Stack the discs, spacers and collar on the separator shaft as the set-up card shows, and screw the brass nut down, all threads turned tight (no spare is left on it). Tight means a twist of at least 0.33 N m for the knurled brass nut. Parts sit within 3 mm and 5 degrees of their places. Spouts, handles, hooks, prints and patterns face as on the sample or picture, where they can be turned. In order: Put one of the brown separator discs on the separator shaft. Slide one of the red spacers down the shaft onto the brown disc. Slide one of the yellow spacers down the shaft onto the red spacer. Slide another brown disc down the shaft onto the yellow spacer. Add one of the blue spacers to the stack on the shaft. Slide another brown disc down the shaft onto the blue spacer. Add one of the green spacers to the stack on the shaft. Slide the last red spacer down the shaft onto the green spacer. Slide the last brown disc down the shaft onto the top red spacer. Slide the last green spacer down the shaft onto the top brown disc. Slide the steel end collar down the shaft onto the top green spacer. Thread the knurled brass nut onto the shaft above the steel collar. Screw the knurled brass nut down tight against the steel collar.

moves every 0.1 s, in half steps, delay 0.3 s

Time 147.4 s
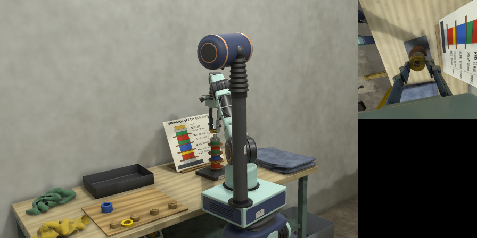C512 R539629780495600495438500578048e543563695

R500510500
R498510499
R498510499
R500510500
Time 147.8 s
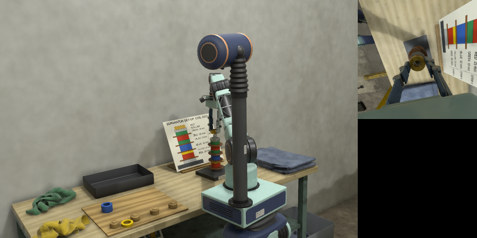C512 R539630780495600495438501579048e543563695

R500510500
R498510499
R498510499
R498510499e492500500
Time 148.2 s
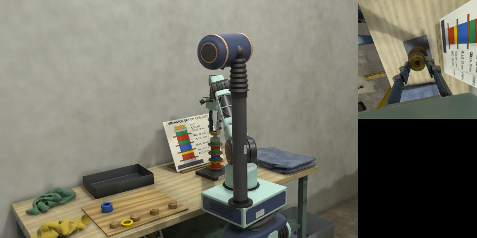C512 R539633780495600495438501579048e543563695

R498510499
R498510499
R498498499
hold
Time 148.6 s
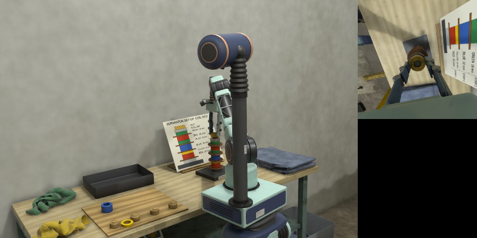C512 R539635780495600495438501579048e542563695

hold
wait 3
R498498501499544498504
R498498501497590497500
R498498501493608494500
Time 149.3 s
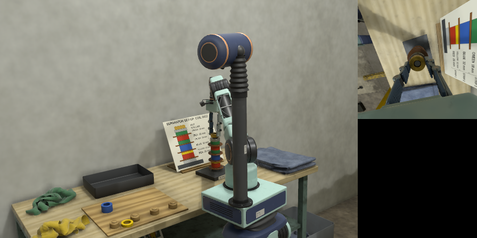C512 R539635780495600495438500579048e541563695

R498498501491612493500
R498498501491610493500
R498498499491610495500
R498498499490610497500
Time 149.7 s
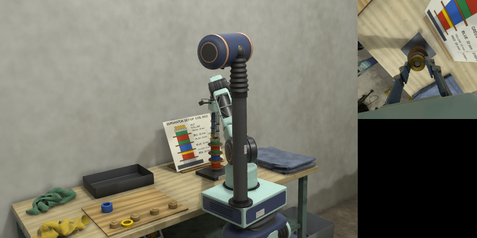C512 R539635780494600497487502599048e540562694

R498498499490612497500e486522513
R498498499490612497500
R498498499492610498500
R498498499494610498500
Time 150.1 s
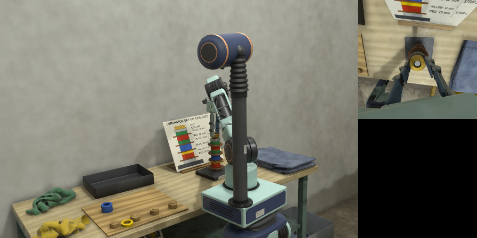C512 R539635780495600498563505577048e536563694

R496498499495608496500
R496498499495608496500
R496498499493610494500
R496498499494610492500
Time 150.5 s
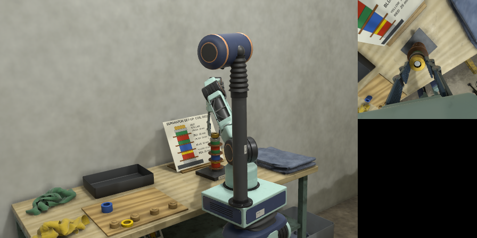C512 R539635780495600496600505504048e534566695

R496498499494608492500e481514503
R496498499493608494500
R496498501491608493500
R496498501491608493500
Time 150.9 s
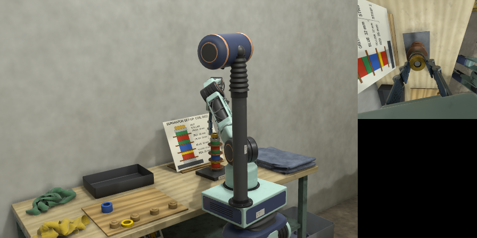C512 R540635780494600496571502429048e532567696

R496498501491610493500
R496498501491610495500
R496498501493608496500e491520510
R496498501492608498500
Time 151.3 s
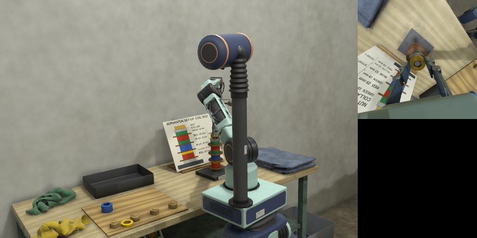C512 R540635780494600497496497400048e528569696

R496498501492610498500
R496498501492608498500
R496498501494600498500
R496498501498564499500
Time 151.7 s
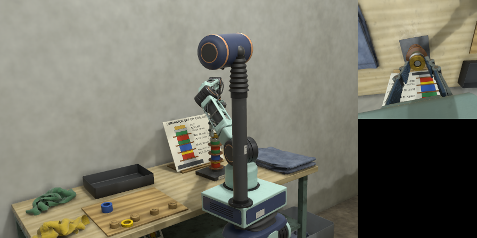C512 R539635780496600496423494436048e525572696

R496498501500522500500
hold
hold
R498498499500500500500
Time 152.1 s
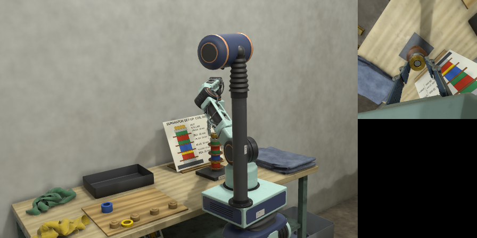C512 R540636780494600496400494499048e525574697

hold
hold
hold
R500498500500500500500
hold
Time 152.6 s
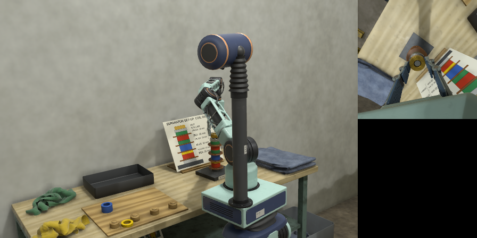C512 R540636780494600496400494501048e525574697

hold
hold
R500498500500500500500
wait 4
R498500499500500500511
R498500499500498500500
R496498501
hold
R500502500503498497500
R500502500507500491500
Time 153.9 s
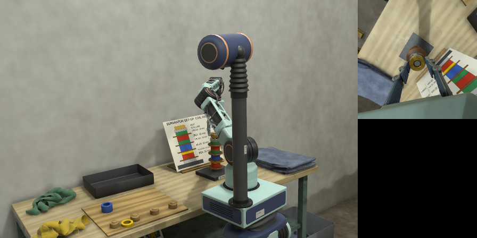C512 R539635780494600496400494501054e525574697

R498500499509480490500
R498500499505436495500
R500500500501400498500
R502500501500390500500
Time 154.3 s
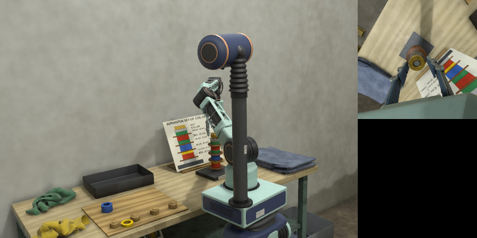C512 R539636780497600498400497500059e523573696

R500500500500390500500e509488496
R501500498500388500500
R500500500498388499500
R500498500500390500500
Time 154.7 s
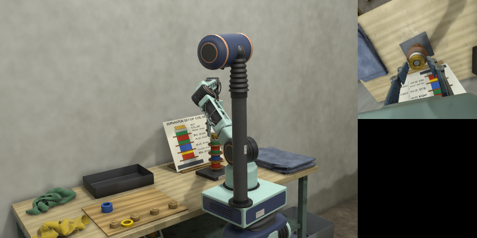C512 R539636780500600500419500441059e522569694

R502500501500390500500e509492498
R500500500500388500500
R500502500498390499500
R500500500498390499500
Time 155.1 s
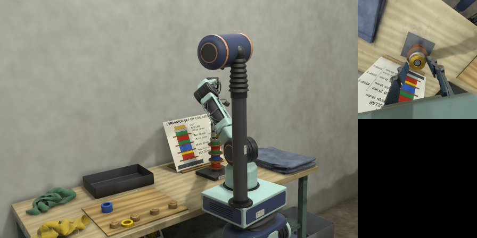C512 R539636780500600500489500401059e525567693

R500500500499390502500
R498498499499390502500
R501500498500390500500
R500500500500390500500e509494498
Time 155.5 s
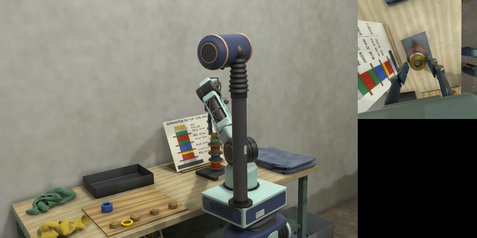C512 R539636780500600500567500426059e528565693

R500500500500390500500
R500502500498390499500
R500500500498390499500
R500500500500390500500
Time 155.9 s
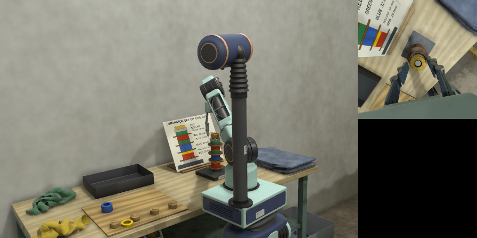C512 R539635780500600500600500500059e531562692

R500500500500390500500
R500500500500390500500
R499500502500388500500
R500500500500390500500
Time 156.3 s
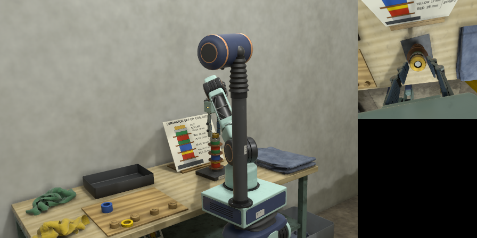C512 R539636780500600500567500574059e535561692

R501500498498390499500e512498501
R500500500498388499500
R499500502499390502500
R500500500499390502500
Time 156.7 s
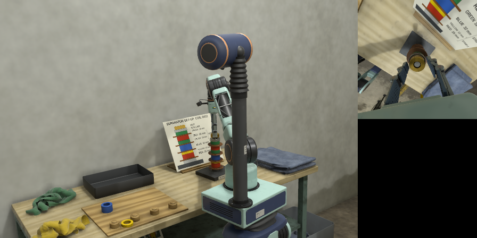C512 R539636780500600500490500600059e539560692

R501500498500410500500
R500500500500454500500
R500500500500488500500
hold
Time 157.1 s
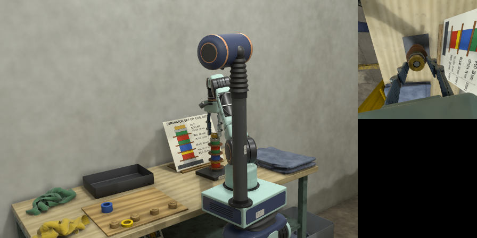C512 R539636780500600500420500560059e543559692

R500500500500500500483
hold
R500500500
hold
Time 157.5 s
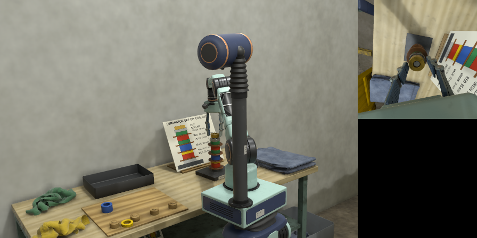C512 R539636780500600500409500542059e544559692

hold
hold
R496500501500502500494
hold
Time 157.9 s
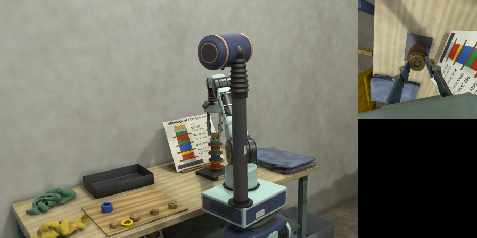C512 R539636780500600500409500542048e544559692

hold
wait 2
R496500501502544501500
R496500501502590501500
R496500501502608501500
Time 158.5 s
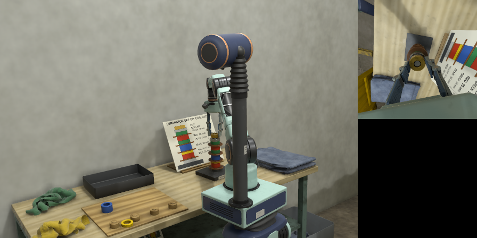C512 R539636780500600500409500542048e544559692

R498500501502610501500e477504502
R498500501502612501500
R498500501502608501500
R498500501502610501500
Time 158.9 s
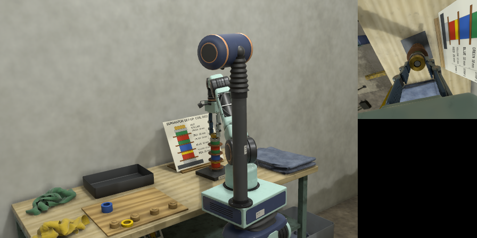C512 R539636780500600500453500588048e542559692

R496500501502610501500
R496500501502610499500
R496500501502608499500
R496500501502608499500
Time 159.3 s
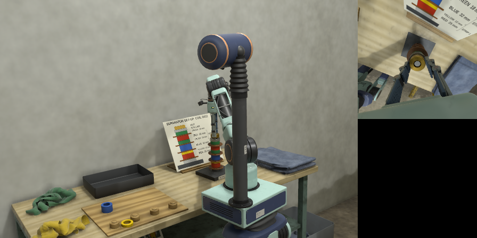C512 R539636780500600499534501594048e538561693

R496498501502608499500e474504497
R496498501502608499500
R496498501501608496500
R496498501501608496500
